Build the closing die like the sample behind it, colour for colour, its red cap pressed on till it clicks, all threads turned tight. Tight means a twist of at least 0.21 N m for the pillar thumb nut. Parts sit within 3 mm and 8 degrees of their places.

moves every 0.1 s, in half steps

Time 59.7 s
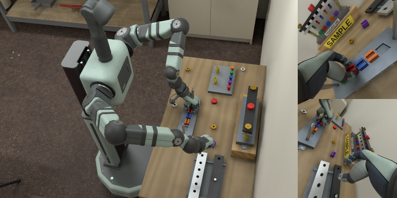C552 R526826428500600500570500571036t513515605i520563605m505564606r491534555e444753408 L516853500487599494403489521018t512477604i519447605m506446605r491464548e508761556

L496504507480500490500i500506499m499504499
L495506509482500491500
L495508509488500494500
L495506506493500496500
L495504504t502490498i499505498m500503499
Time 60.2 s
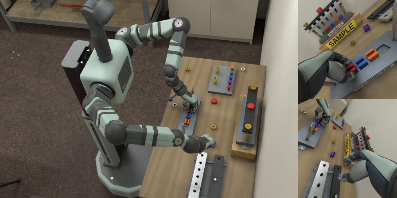C552 R526826428500600500570500571036t513515605i520563605m505564606r491534555e444753408 L515855501493598483402497522018t512477604i520447606m505446605r491464547e510763561

Lt501491498
Lt501492498i499504498m500502499
Li499504499
Lt502491498
Lt502493498i500504499
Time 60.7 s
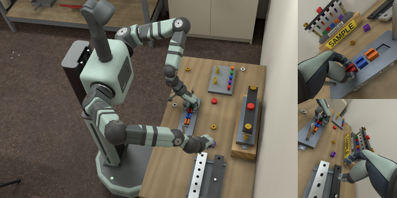C552 R526826428500600500570500571036t513515605i520563605m505564606r491534555e444753408 L515855502493598483402497522018t512477604i520447605m505446605r491464547e510764561

Lt500498500i500501500m500501500
Lt500501500i500500499m500499500
Li500499500
Lt500501500i500499500m500499500
Li500498500m500499500
